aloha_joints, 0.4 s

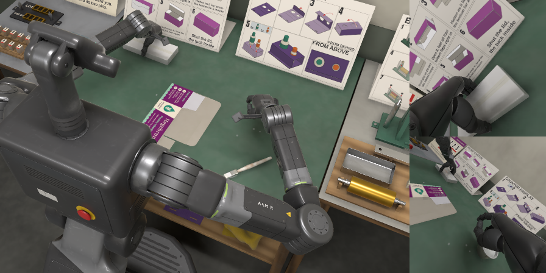R joints 26 61 -31 113 60 -49 11, 471 -257 901, 14 14 -98, 88 44 19, 0, tips 32 78 95, 29 110 121, 5 40 64, -10 38 59, -22 37 54. L joints 61 17 -51 47 23 -58 21, 694 244 824, 1 26 -97, -100 4 0, 79, tips 15 0 125, 21 -94 125, 4 -95 125, -12 -95 122, -27 -92 108. Torso joints 310. Base. Camera -380 -461 1976, 54 24 -81, 42 -91 1
[1.060, 0.291, -0.882, 0.813, 0.396, -1.011, 0.358, 0.82, 0.015, 0.000, 0.125, 0.021, -0.094, 0.125, 0.004, -0.095, 0.125, -0.012, -0.095, 0.122, -0.027, -0.092, 0.108, 0.451, 1.064, -0.541, 1.980, 1.045, -0.858, 0.192, 0.00, 0.032, 0.078, 0.095, 0.029, 0.110, 0.121, 0.005, 0.040, 0.064, -0.010, 0.038, 0.059, -0.022, 0.037, 0.054, 0.310, 0.000, 0.000, 0.000]

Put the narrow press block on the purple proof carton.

[1.067, 0.299, -0.877, 0.836, 0.398, -1.035, 0.359, 0.67, 0.017, -0.041, 0.120, 0.020, -0.068, 0.124, 0.004, -0.085, 0.125, -0.013, -0.088, 0.121, -0.027, -0.092, 0.108, 0.449, 1.066, -0.540, 1.982, 1.044, -0.857, 0.193, 0.00, 0.033, 0.078, 0.095, 0.029, 0.109, 0.121, 0.005, 0.040, 0.064, -0.010, 0.038, 0.059, -0.022, 0.037, 0.054, 0.310, 0.000, 0.000, 0.000]
